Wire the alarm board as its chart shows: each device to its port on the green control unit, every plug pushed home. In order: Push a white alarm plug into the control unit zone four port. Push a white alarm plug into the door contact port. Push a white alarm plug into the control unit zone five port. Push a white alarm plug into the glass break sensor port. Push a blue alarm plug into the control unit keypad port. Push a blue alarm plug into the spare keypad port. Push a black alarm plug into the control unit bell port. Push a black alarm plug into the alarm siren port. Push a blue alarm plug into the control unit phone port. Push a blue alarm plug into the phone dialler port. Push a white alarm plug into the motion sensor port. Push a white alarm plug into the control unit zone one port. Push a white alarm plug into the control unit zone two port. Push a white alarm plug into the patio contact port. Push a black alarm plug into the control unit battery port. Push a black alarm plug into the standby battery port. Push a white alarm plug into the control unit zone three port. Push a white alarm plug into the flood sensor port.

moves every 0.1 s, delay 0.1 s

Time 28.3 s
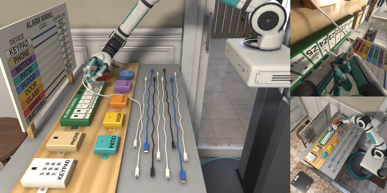C529 R437609484452549427431428497013t500531591i504498641m499495626r492502642l516506607e536508506

R500500500493501512500
R500501499493501511500
R501500499495501509500
R501500500497501507500
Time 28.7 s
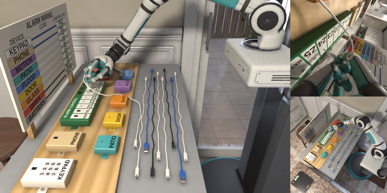C529 R436609484446535423442419504013t500531590i504498641m499495626r492502642l516506607e534512508

R501499500498501505500
hold
hold
hold
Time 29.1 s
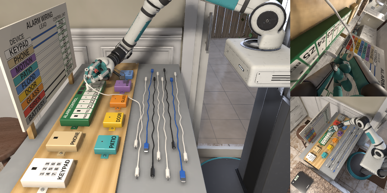C529 R436609484443528423448415508013t500531590i504498641m499495626r492502642l516506607e534514508

hold
hold
hold
hold
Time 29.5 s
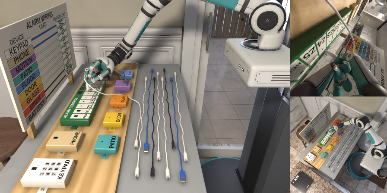C529 R436610484443528423448415508013t500531589i504498641m499495626r492502642l516506607e534514508

hold
hold
R500499499502500499500
R500498498504500497500
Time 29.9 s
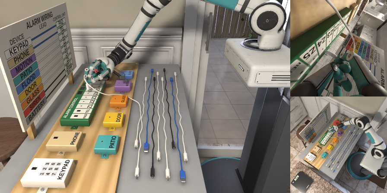C529 R436610484443529423448415507014t500531590i504498641m499495626r492502642l516506607e534514508

R499498498506499494500
R499497498508499492500
R499498497507500494500
R499498497505501496500
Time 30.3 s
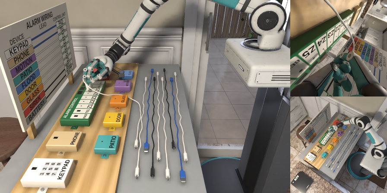C529 R436610483446539425441419500013t500531590i504498641m499495626r492502642l516506607e535510506

R499501499503500497500
R498504500
R500504501502501499500
R503503502504502498500
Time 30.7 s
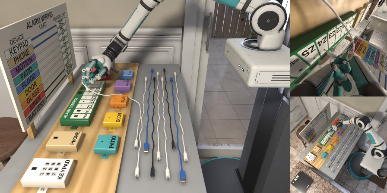C529 R435611482448546428438422496014t500531590i505498641m499495626r492502642l516506607e535509504

R504502502506502496500
R504502501508502494500
R503503500511501492500
R502503499513501491500
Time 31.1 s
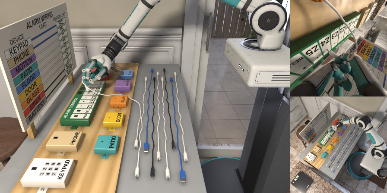C529 R435611483448554433434426492013t500531590i505500641m499495626r494504643l516506607e536505503

R501503499514502491500
R501503498513502491500
R502503499508501494500
hold
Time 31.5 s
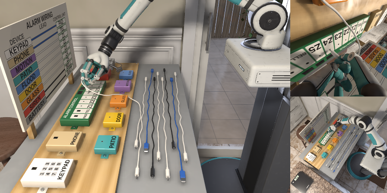C529 R435612483455571446425437480014t500531590i506501641m499495626r494507643l516506607e537500497

hold
R503503501501500499500l504501488
hold
hold
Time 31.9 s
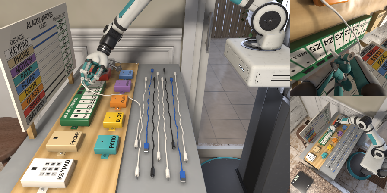C529 R435612483456574449424439478014t500531591i506501641m499494626r494507643l516506607e538499497

R502499501l504501488
R502497501499500500500
R503496501494499503500
R503495502488497506500
